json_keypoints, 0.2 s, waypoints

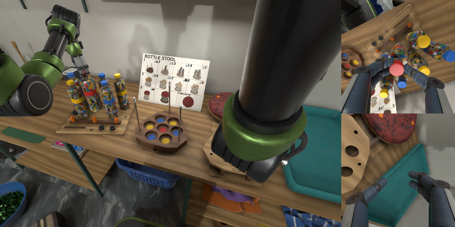R 530 -482 217, 52 -30 -80, 69 -40 60, 45, tips 0 -32 146, 12 30 147, -12 30 147. L 533 392 280, 0 -1 -100, 51 86 -1, 20, tips 0 18 144, 12 -17 145, -12 -21 147. Base. Camera -35 -180 604, 74 18 -64, 24 -97 0
{"right": {"points": [467.5, -445.9, 313.0, 507.7, -468.9, 197.6, 553.0, -494.8, 237.0], "thumb": [0.0, -32.0, 145.6], "index": [11.5, 30.5, 146.5], "middle": [-11.5, 30.5, 146.5]}, "left": {"points": [532.8, 393.8, 399.6, 542.7, 409.4, 279.4, 522.4, 374.7, 279.9], "thumb": [0.0, 18.4, 143.7], "index": [11.5, -17.2, 145.4], "middle": [-11.5, -20.6, 146.5]}, "base": [0.0, 0.0, 0.000]}

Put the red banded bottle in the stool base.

{"right": {"points": [467.8, -445.9, 312.8, 508.2, -469.0, 197.5, 553.1, -494.7, 236.6], "thumb": [0.0, -31.7, 145.6], "index": [11.5, 30.9, 146.6], "middle": [-11.5, 30.9, 146.6]}, "left": {"points": [533.0, 392.6, 411.6, 539.0, 403.1, 291.5, 526.1, 381.1, 291.7], "thumb": [0.0, -8.1, 130.2], "index": [11.5, 5.3, 135.4], "middle": [-11.5, 6.4, 134.5]}, "base": [-0.2, -0.6, -0.001]}
